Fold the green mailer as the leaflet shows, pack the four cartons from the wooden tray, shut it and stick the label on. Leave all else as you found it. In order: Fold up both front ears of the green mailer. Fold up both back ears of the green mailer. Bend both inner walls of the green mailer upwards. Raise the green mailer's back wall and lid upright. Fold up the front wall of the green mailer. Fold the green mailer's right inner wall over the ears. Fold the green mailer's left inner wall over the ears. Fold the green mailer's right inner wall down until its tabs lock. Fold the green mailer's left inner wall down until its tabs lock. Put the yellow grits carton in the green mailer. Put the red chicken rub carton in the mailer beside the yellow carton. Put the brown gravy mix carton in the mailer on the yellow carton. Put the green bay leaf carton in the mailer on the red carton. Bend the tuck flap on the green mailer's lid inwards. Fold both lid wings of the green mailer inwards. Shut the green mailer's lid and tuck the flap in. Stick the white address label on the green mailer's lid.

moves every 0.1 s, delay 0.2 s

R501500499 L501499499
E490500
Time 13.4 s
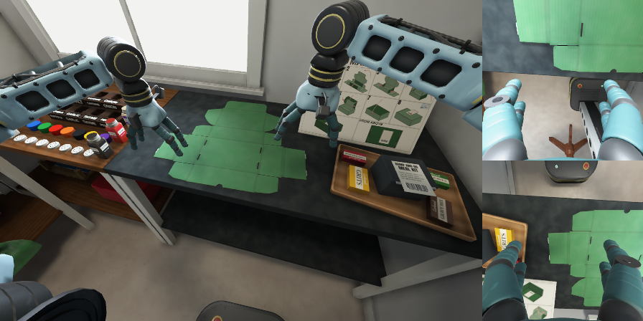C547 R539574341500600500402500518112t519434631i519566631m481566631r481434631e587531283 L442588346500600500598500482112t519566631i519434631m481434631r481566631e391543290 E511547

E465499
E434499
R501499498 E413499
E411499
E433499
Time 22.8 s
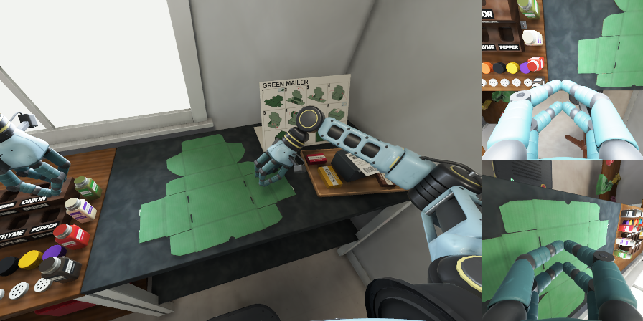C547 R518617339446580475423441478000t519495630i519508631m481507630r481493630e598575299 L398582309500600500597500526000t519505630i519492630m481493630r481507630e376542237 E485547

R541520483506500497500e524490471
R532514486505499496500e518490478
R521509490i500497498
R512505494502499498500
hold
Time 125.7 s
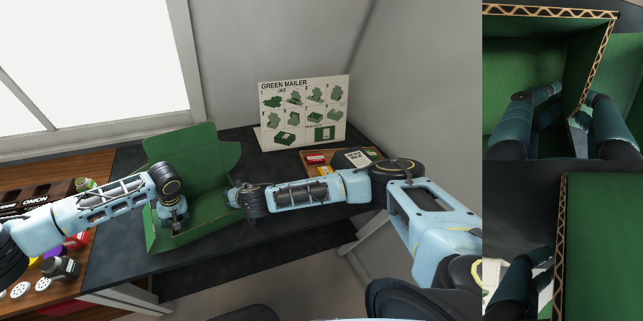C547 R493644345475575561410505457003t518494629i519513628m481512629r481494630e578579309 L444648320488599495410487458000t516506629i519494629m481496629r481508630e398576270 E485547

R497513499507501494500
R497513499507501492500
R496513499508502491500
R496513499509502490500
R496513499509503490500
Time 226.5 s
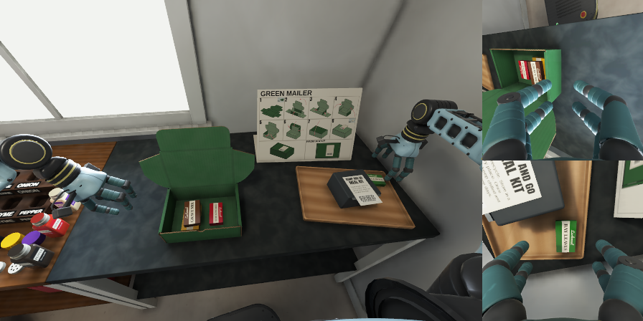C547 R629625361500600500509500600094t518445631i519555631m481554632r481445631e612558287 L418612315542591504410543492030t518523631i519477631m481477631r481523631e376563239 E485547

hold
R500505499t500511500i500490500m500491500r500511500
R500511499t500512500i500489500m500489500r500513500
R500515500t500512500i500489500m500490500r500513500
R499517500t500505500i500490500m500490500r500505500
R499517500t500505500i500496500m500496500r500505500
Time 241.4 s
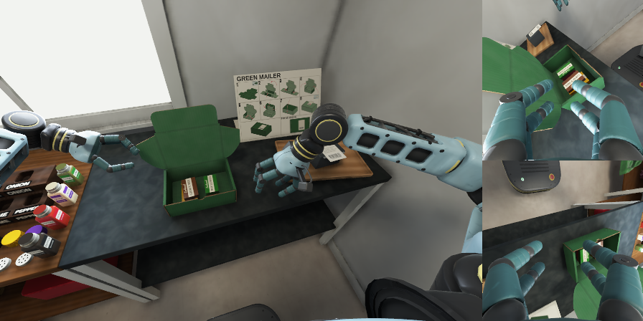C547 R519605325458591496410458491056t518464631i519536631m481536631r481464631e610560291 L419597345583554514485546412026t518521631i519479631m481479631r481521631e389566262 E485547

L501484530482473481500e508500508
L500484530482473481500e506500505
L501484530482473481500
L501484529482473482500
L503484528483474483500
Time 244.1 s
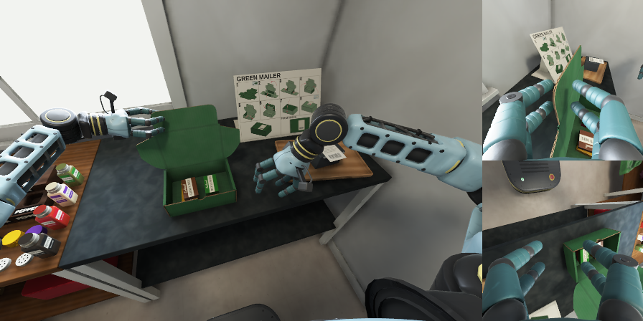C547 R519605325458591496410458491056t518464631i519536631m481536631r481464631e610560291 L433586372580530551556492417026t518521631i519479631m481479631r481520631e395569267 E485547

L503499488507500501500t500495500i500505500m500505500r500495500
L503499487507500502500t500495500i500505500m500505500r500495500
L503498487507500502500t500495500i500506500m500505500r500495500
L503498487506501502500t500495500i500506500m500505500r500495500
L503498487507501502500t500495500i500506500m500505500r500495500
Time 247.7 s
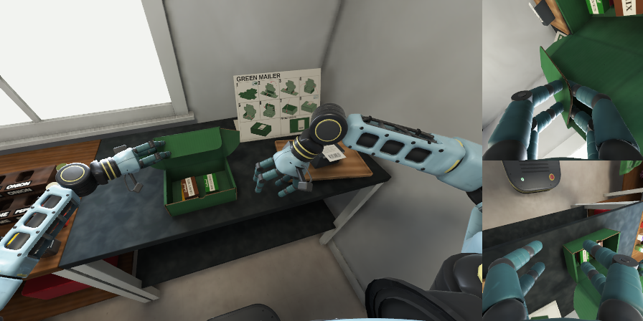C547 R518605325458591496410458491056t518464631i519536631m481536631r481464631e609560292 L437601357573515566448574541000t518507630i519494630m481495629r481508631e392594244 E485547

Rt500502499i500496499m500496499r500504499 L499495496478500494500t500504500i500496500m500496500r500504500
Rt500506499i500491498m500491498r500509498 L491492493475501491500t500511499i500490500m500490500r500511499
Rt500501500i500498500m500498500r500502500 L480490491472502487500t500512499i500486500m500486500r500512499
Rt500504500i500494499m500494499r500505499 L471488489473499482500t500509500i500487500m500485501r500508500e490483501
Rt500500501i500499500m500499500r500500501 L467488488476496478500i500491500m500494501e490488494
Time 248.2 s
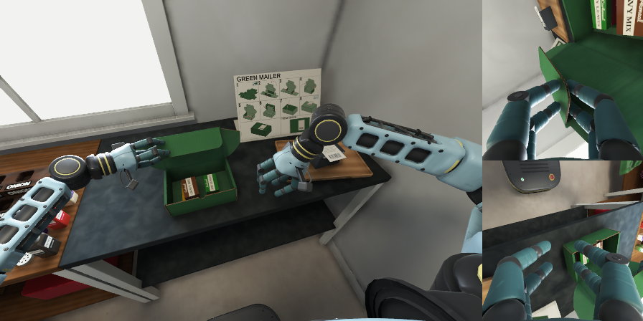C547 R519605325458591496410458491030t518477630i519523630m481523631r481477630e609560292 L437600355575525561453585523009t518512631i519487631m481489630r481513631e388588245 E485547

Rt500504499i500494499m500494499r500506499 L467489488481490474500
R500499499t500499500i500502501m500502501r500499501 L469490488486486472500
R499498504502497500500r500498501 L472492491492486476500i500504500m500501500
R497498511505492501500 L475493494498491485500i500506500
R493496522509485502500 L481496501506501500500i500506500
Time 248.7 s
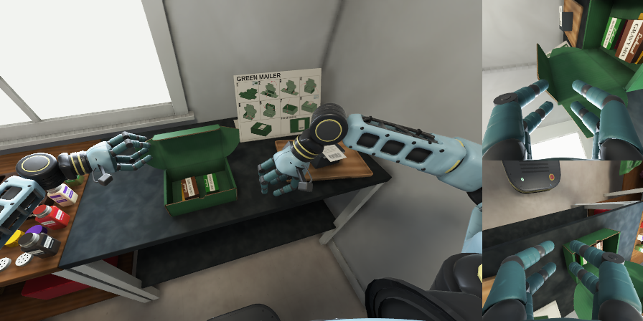C547 R519605325458591496410458491021t518481630i519517630m481518630r481482630e610560291 L425595351578520560481598491033t518521631i519472631m481478631r481521631e384584241 E485547

R490495533513479503500 L487498506512512514500
R488494540515475504500 L492499510517519524500
R487494543516473504500 L494499512519522528500
R487493543517472504500 L495499511520523530500
R487493543518472504500 L495499510520523530500
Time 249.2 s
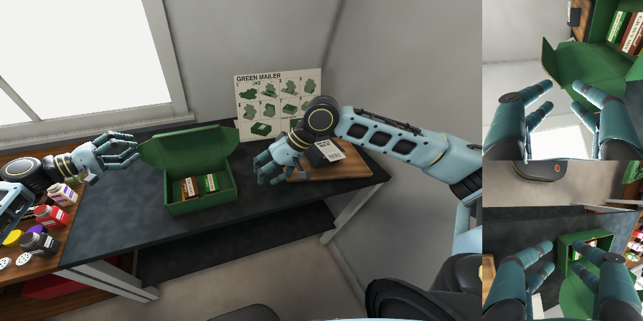C547 R516603334456590498415458468026t518479631i519521631m481521631r481479631e605562296 L418594352580516559481598499026t518521631i519479631m481478631r481521631e385584244 E485547

R487493543518472504500 L495498510520523530500
R487493543518473504500 L496498510519523530500
R487493543517473504500 L496498510519523531500
R487493544517473504500e469501520 L496499510519523531500
R487493544518472504500e467498520 L496499510520523531500
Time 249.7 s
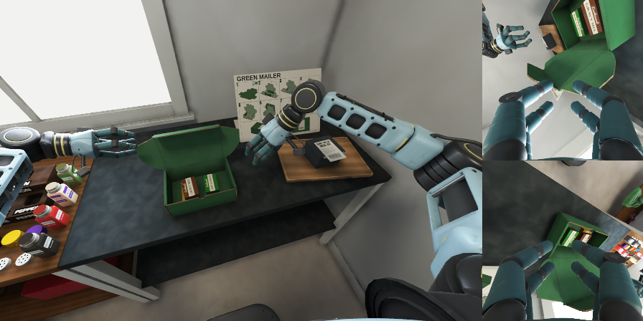C547 R510601352451587500438465430026t518479631i519521631m481521631r481479631e596565304 L415594356585536539450579536026t518521631i519479631m481478631r481521631e392576261 E485547

R486492543518472504500 L496498510520523531500
R486492543518472504500 L496498509520523531500
R487492544518473504500 L496498509520523531500
R487493544518473504500 L496498508520523530500
R486495542517474504500 L498500508519522529500
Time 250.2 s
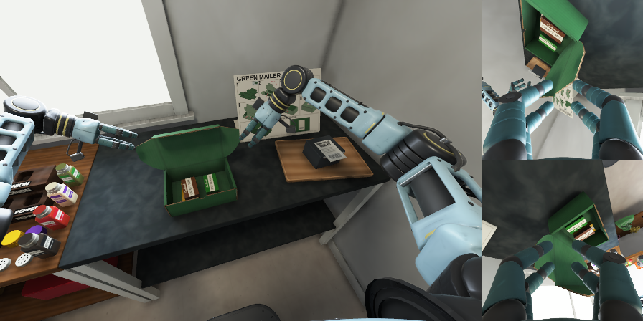C547 R505598370446584499473481406026t518479631i519521631m481521631r481479631e583565312 L413595360574562527441540571026t518521631i519479631m481478631r481521631e401562274 E485547

R484502531514478503500 L503507506516518525500
R482509519511484502500 L509513504512513518500
R486511508507490501500 L510513500507508511500
hold
hold
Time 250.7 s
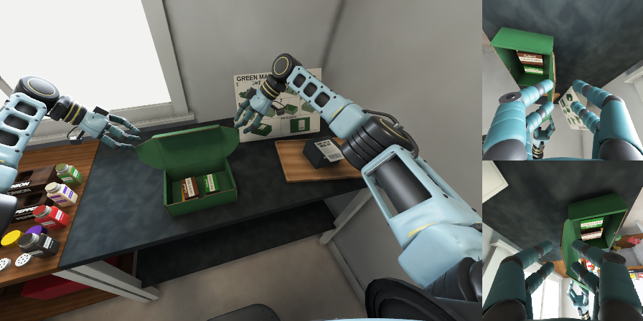C547 R498598385442581496507500400026t518479631i519521631m481521631r481479631e563561317 L412597364554580526457500590026t518521631i519479631m481478631r481521631e403559276 E485547

hold
hold
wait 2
R500499498
R499498498
hold
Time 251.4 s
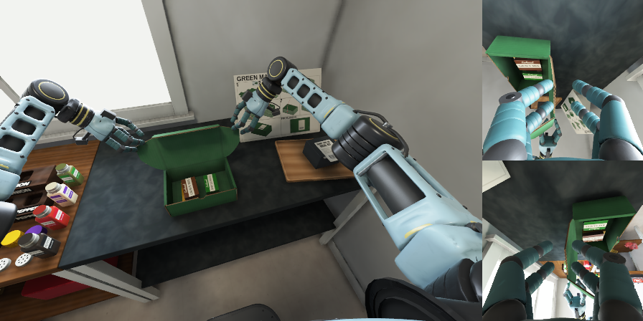C547 R496600386442581497511504401026t518479631i519521631m481521631r481479631e560562318 L414599364552582526460496592026t518521631i519479631m481478631r481521631e402561275 E485547

L500499497
hold
hold
L501499498
hold
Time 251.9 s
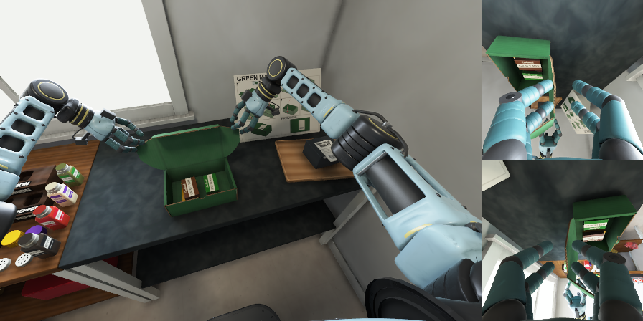C547 R496599386442581497511504401026t518479631i519521631m481521631r481479631e560561318 L414599364552582526460496592026t518521631i519479631m481478631r481521631e402561275 E485547

R498503496502500500500 L504502497502499500500e494501497
R493509493504499501500 L508509494504499501500e485510487
R488515491506498502500 L512515491506498501500
R484518489506497502500 L514519490507497502500
R486516491506498502500 L513516491
L509510493
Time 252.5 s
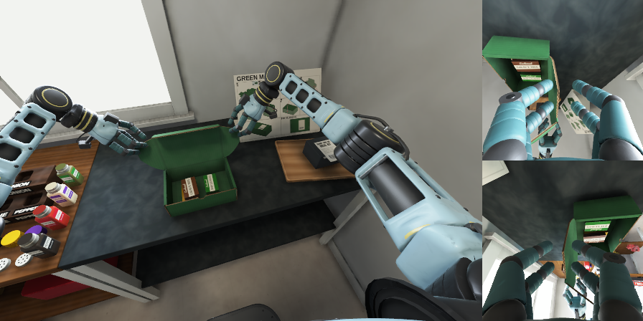C547 R493602385441581500512508401026t518479631i519521631m481521631r481479631e562564317 L416602363550581530459492591026t518521631i519479631m481478631r481521631e398563271 E485547

R496504496 L505504496502500500500
hold
R500500498
hold
Rt500504500i500495500m500495500r500505500 Lt500495500i500505500m500504500r500494500
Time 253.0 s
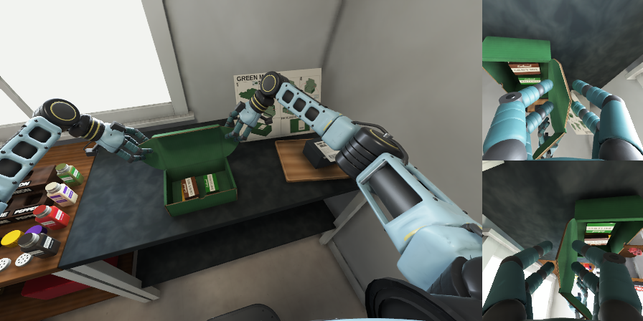C547 R490606383440580502513513402026t518479631i519521631m481521631r481479631e564567316 L419606362549580534458487590026t518521631i519479631m481478631r481521631e394568266 E485547

hold
Rt500504500i500495500m500495500r500505500 Lt500495500i500505500m500504500r500494500
Rt500504500i500495500m500495500r500505500 Lt500495500i500505500m500504500r500494500
Rt500504500i500495500m500495500r500505500 Lt500495500i500505500m500504500r500494500
Rt500504500i500495500m500495500r500505500 Lt500495500i500505500m500504500r500494500
Rt500504500i500495500m500495500r500505500 Lt500495500i500505500m500504500r500494500
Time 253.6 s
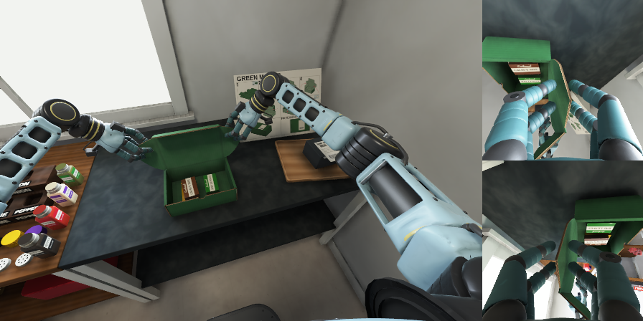C547 R490606383440580502513512402016t518483631i519515631m481515631r481485631e564567316 L419606362549580534458487590015t518515631i519484631m481483631r481514631e393568266 E485547

Rt500504500i500495500m500495500r500505500 Lt500495500i500505500m500504500r500494499
Rt500504501i500499500m500495500r500505500 Lt500495500i500505500m500504500r500499499
Rt500504501i500501500m500495500r500503500 Lt500495500i500499500m500504500
Rt500505500m500500499r500500499 Lt501500500i500499500m500504501
Rt500501499i500497499m500497499r500503499 Lm500504500
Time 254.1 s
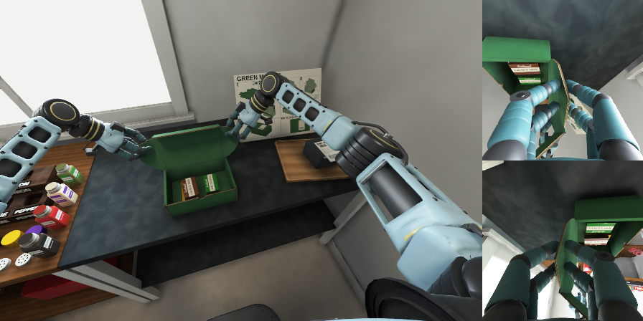C547 R490606383440580502513512402004t518490631i519510631m481509631r481491632e564567316 L419606362549580534458488590001t518508631i519490631m481489631r481509632e394568266 E485547

Rt500509494i500483492m500483491r500518491 Lt500499499i500502499m500501500
Rt500517489i500470482m500470481r500530481 Lt500488495i500516493m500513493r500485493
Rt500523485i500464474m500464473r500537472 Lt500479489i500529483m500526484r500472483
Rt500522487i500465476 Lt500475484i500536474m500534474r500465474
Ri500466476m500466475 Lr500467475
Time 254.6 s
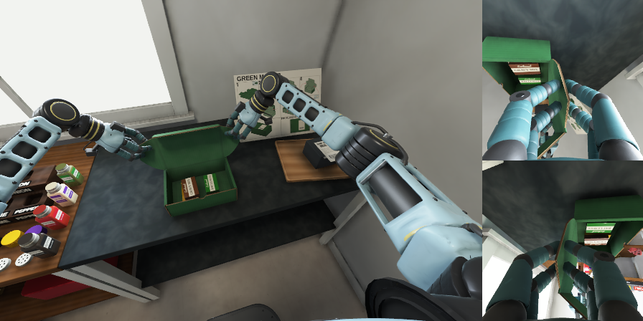C547 R490606383440580502513512402000t518494629i519508630m481506631r481492631e564567316 L419606362549580534458488590000t519506631i519490631m481492631r481508631e394568266 E485547

Li500535475m500533476r500467476
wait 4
L500499498
R501499496502500500500 L502499496502498500500
R502499493504502501500 L503499493504497501500
R502499488503508501500e524504495 L505499489503491500500
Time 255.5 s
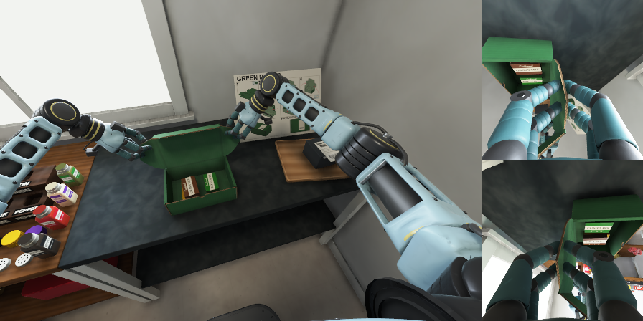C547 R490606383440580502513512402000t518494629i519507630m481505630r481493631e564567316 L419606361549580534458488590000t519504630i519492630m481494630r481506630e394568266 E485547

R503499484500514502500 L507499485501486498500
R502499482494520503500 L509499484497480494500
R501499482490523504500 L509499485494477492500
R500499484488525505500 L509499487492475489500
R498500485487525506500 L510500488492474488500
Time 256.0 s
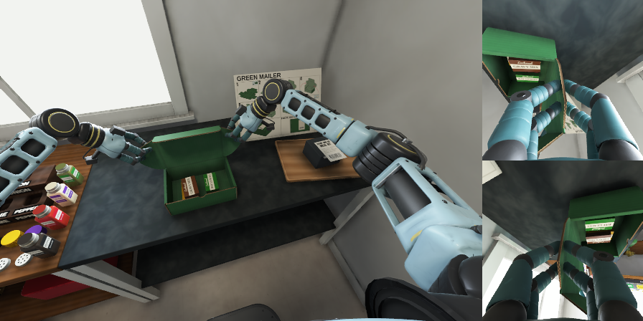C547 R491606379439579511497512401000t518494629i519507630m481506630r481493631e573569314 L421606358544579543443488581000t519504630i519492630m481493630r481506630e388569259 E485547

R497500485487526507500 L510500489493474487500
R496499485487526508500t500520488m500465473 L511500490494474486500t499478486m500534474r500469477
R495499486488526510500 L512500491496474485500
R493500486490526511500 L513500492498474485500e493502486
R493501486493525513500 L514500492502474485500
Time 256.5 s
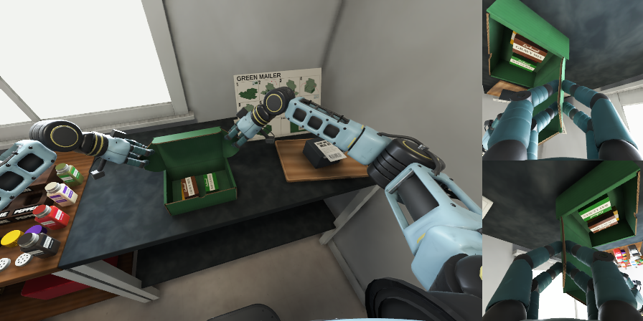C547 R491606374439577520462494408000t518495629i519507630m481507631r481494630e580570311 L424606353540577550418506556000t518504629i519492630m481492631r481505630e384571252 E485547

R492502484497525515500 L514502491505475485500t500479487m500536472
R492503483500524516500t501519490i500466475r500533475 L516503490509476486500
R492504482503524518500 L517504490512477487500i500536474m500536473r500471479
R492505481506523518500 L518505489515477488500
R492507480509522518500t500518490i500465474m500463471 L518507488517478490500t500480488i500537472m500536472
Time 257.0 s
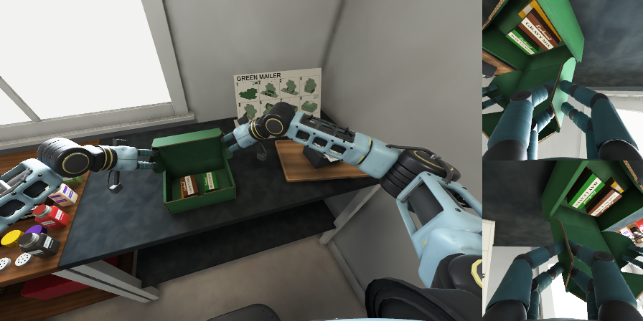C547 R488607369437568537435479427000t518496628i519508631m481508632r481495630e587573307 L429607351532568566405521525000t518503629i519491631m481492631r481504629e381572245 E485547

R493509479513520516500 L518509486520480493500
R494510479517517515500 L516510485522483497500t500481489i500536473
R498513479521511513500 L513513483525489501500
R501516479525504511500t500517491i500464472m500462470r500532476 L511516481527496504500
R505519479527498508500 L508519480528502507500
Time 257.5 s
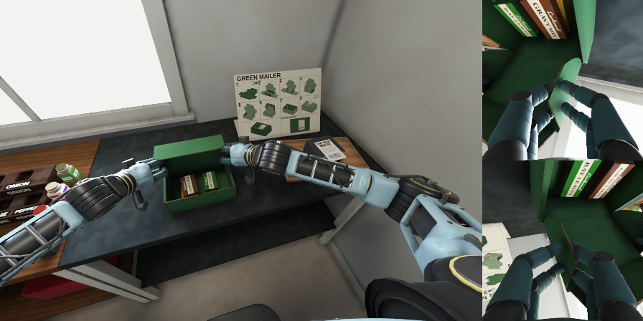C547 R486610362439547564421474444000t518496628i519508631m481508632r481495629e590585299 L434610347515547587403526503000t519503629i519490631m481491631r481504629e382582237 E485547

R506522480529494506500 L506521480527507510500i500537473m500537471r500472481
R507524483529491503500 L504523481526510513500
R507525485527490500500t500516492 L503524483523511514500
R506522489519491498500 L501521487515508512500
hold
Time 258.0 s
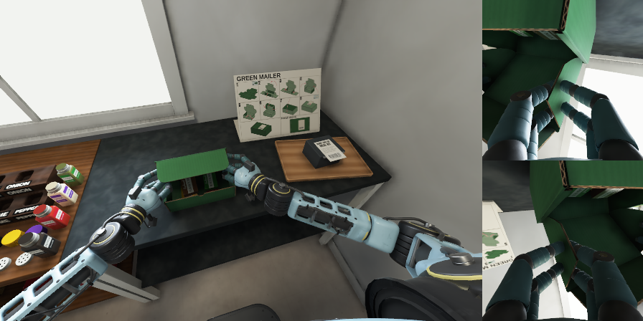C547 R488616356434514574425489435000t518496628i519508631m481508632r481495629e592600283 L436616340515513598402512514000t519503629i519490631m481491631r481504629e389597222 E485547

hold
hold
Lt500482490i500537472m500537470
Rm500462469r500532478
Lt500490496i500521489m500522488r500485492
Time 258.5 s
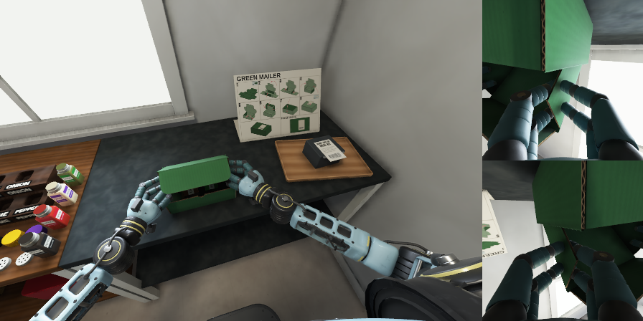C547 R489620354430506571429498430000t518496628i519508631m481508632r481495629e590608271 L436620338519506598402502519000t519503629i519490631m481491631r481504629e398605213 E485547

Lt500499500i500499500m500500501r500499500
R499501499t501515493i500463471m500461468 Lt500502500i500498500m500498500r500502500
Lt500504500i500497499m500496499r500504500
Lt500512501i500492499m500490499r500511501
Lt500515501i500492498m500491499r500513501
L499501501t500515501i500495499r500513501
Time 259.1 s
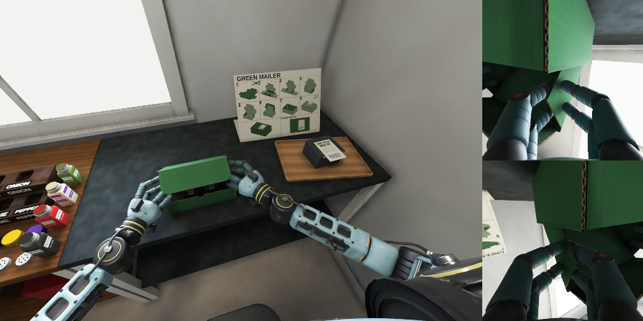C547 R489620354430506571429498430000t518496628i519508631m481508632r481495629e590608271 L436620338520505598402502520003t519505629i519486632m481489632r481508629e398606213 E485547

L499501500t500511501i500499500m500498500r500509501
Lt500502501r500501501
Lt500497500
R501499500501500501500 Lt500496500r500497500
hold
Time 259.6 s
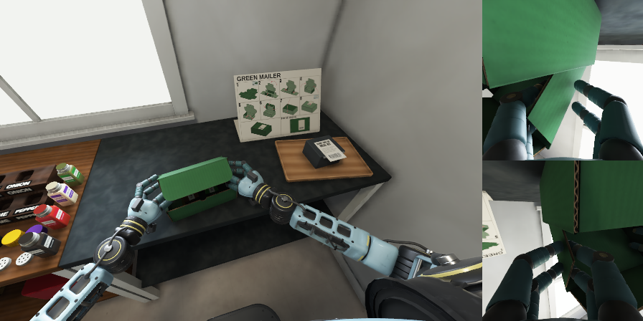C547 R489620354429506571429499429000t518496629i519508631m481508632r481495630e590607272 L436620338520506598402502520027t519524631i519480631m481481631r481522631e399606213 E485547

hold
Rm500461467r500531478 Lt500499500
L501500496
Rt500515493m500461466 L503501490
L505501483
L506502478
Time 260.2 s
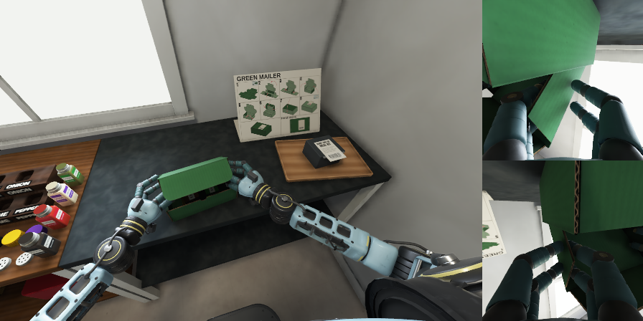C547 R489621354430506571429499429000t519496629i519508631m481508632r481495630e590608272 L436620338520506598402502520022t519519631i519480631m481481631r481519631e399606213 E485547

L507501474
L508501471
L505500472
Rt500514494i500463470 L500500477
L488498483501500500500
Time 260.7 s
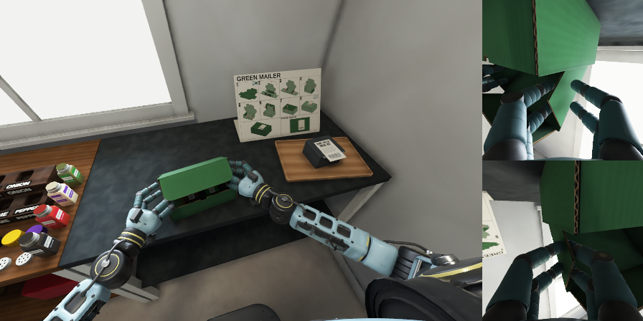C547 R489621354430506571429499429000t518495629i519508631m481508632r481495630e590608272 L438621330520506598402502520022t519519631i519480631m481481631r481519631e400606205 E485547

L472497486
L466494492499501499500
Rm500460465r500531479 L468496500494501497500e471478503
L474497509490502496500e436456526
L477498516487501496500
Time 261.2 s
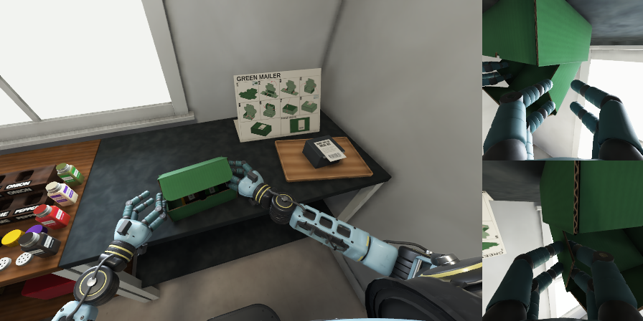C547 R489621354430506571429499429000t518495629i519508631m481508632r481495630e590608272 L433620323520505598402502520024t519519631i519479632m481481631r481519631e407607194 E485547

L480498521484502495500
L482498525482502495500
L483497527480502494500e461444551
L483497529479502494500e472448549
L485495529479501494500e480451547
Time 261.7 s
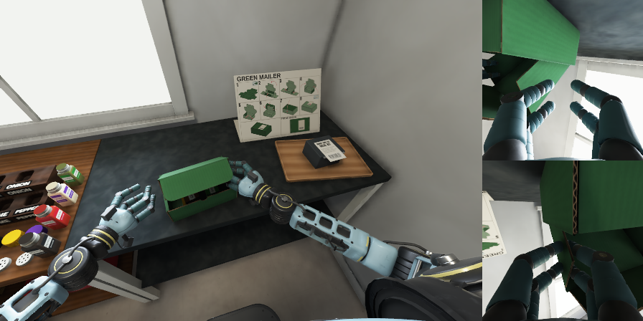C547 R489621354430506571429499430000t518495629i519508631m481508632r481495630e590608271 L425620329525520595403513523022t519519631i519480631m481481631r481519631e384588209 E485547

L487494528479502493500e486451546
L490493527479502493500e491448547
L492488527478501493500e497441551
Ri500463469m500460464 L498477525474499494500e502436550
Re496503496 L504467522470497496500e509440546
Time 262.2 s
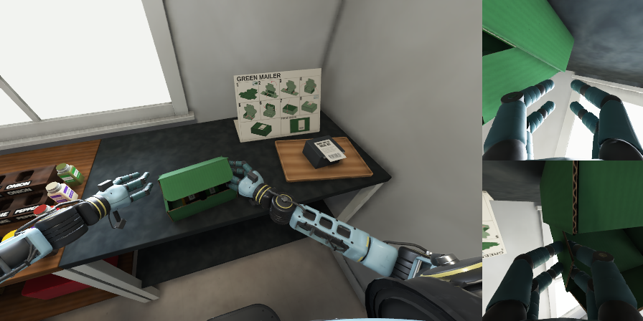C547 R489621354430506571429499430000t518495629i519508631m481508632r481495630e590608271 L420619341531543585406528520022t519519631i519480631m481481631r481519631e375569228 E485547

Re499501500 L513458518465496496500e515449545
L522455517462496495500e522460549
L538462519462497495500e532470558
L553473521463498495500e544479567
L564484523465499496500e557486572
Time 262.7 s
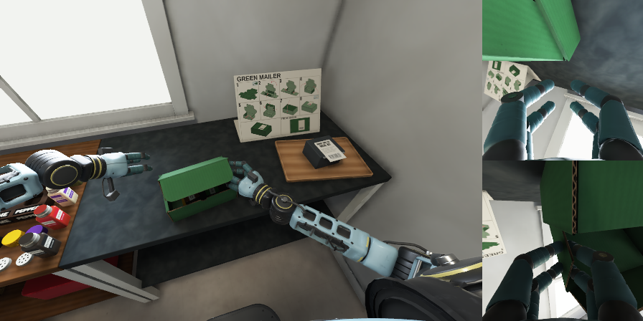C547 R489621354430506571429499430000t518495629i519507631m481508632r481495630e590608271 L421609350531571563408539502022t519519631i519480631m481481631r481519631e378548246 E485547

L567489523467498497500
Rm500460463r500531479 L563494518471499498500
L555498511476499498500
L539505499484499498500
L524510490
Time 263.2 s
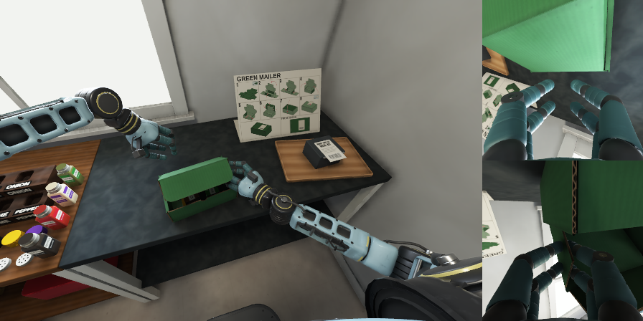C547 R489621353430506571429499430000t518495629i519507631m481508632r481495630e590608271 L443602358535591524410540480022t519519631i519480631m481481631r481519631e399542273 E485547

L510511487
L503507491
L500503495500500500500
hold
hold
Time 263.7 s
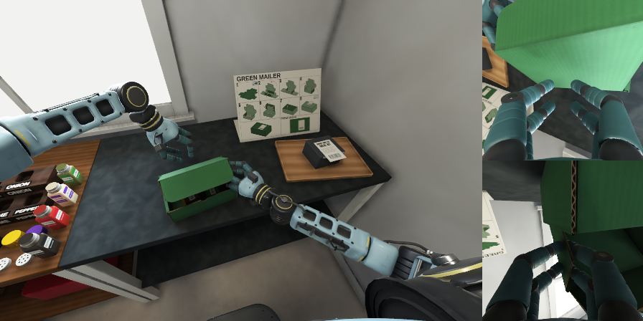C547 R489621353430506571429499430000t518495629i519507631m481507632r481495630e590607271 L453605356536593511411538473022t519519631i519480631m481481631r481519631e407544278 E485547

Rm500459462r500530480
L500499499
Rt500512495i500468476m500465473r500525485
Rt500504498i500486493m500484492r500510495 L500499496500498500500
Rt500499500i500501500m500501500r500499500 L500500493500496500500
Rt500497500i500503500m500503500r500497500 L500501491500494500500e494493496
Rt500495500i500504499m500504499r500495499 L500501490500493500500
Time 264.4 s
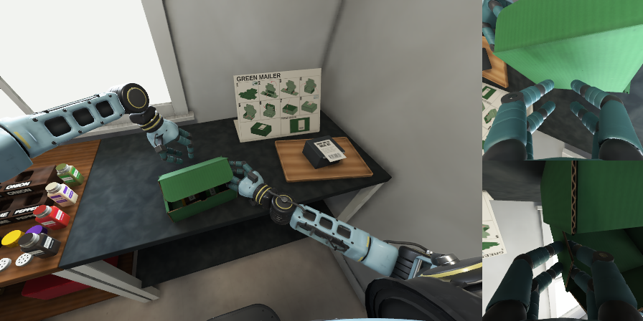C547 R489621353430506571429499430000t518494629i519508631m481508632r481494630e590608271 L453606356536593511412538472022t519519631i519480631m481481631r481519631e407544278 E485547

Rt500488501i500510499m500511498r500488500 L501501489500493500500
Rt500486502i500509500m500509499 L500501489500493500500
Rt500492502 L500502489500493500500
Rt500498500i500502500m500502500 L500502490500493500500
R503500494t500501500 L500501492t500502501
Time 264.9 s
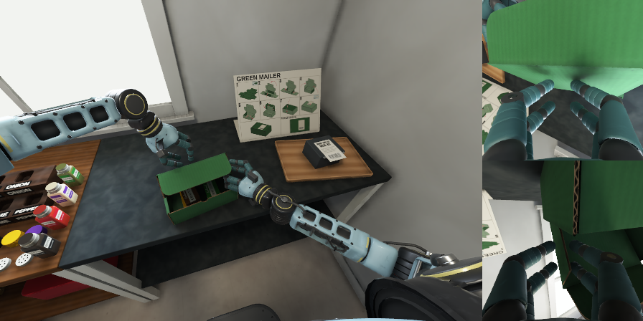C547 R489621353429505571429499429021t518481631i519518631m481518631r481483631e590608271 L453606352535593515414537464021t518518631i519480631m481481631r481519631e403541276 E485547

R506501488
R509502482
R511502478
R513501475
R514500473 Lt501503501
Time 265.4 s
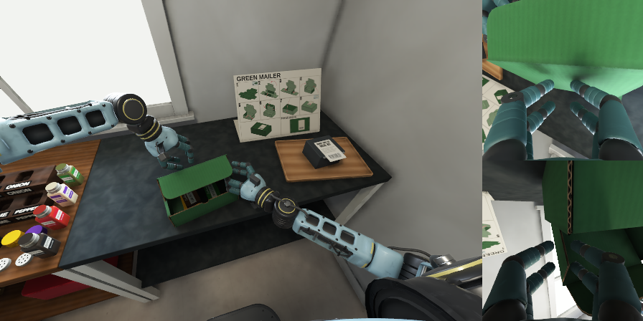C547 R491621350429505571429499429022t518481631i519519631m481519631r481481631e591608268 L453607350534593516416537460022t518518631i519480631m481481631r481519631e401540274 E485547

R515500479
R517500487
R525498500
R534497512500500500500
R533493518494496499500 L500501498
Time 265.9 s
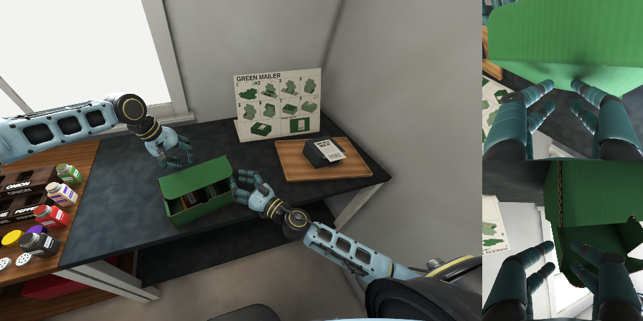C547 R497621342429505570429499429022t518481631i519519631m481519631r481481631e595608257 L453607350534593516416537460022t519519631i519480631m481481631r481519631e401540274 E485547

R527491519487492498500
R516490516482488496500 L501502497
R510491513479488495500 L501502497t500503500
R506492511479487494500 L501502496
R505492509479488494500 L501502496t499502500
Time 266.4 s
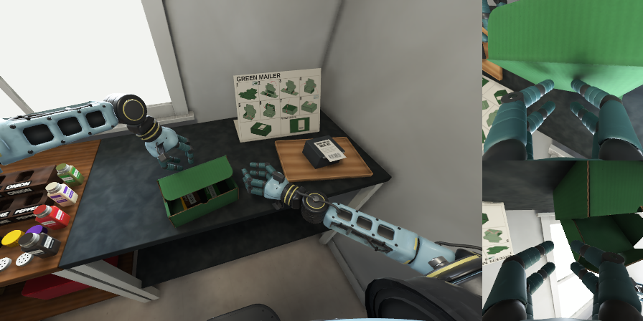C547 R506619348423516562437490423022t518481631i519519631m481519631r481481631e606595266 L453607350534593516416537460023t519519631i519480631m481481631r481519631e401540274 E485547

R505492509480489495500 L501502496
R505492509481489495500 L500502496
R504492508481489495500 L500502497t500502501
R501488505477489493500e490463526 L500503496
R497484499472489490500e488463525 L501504496
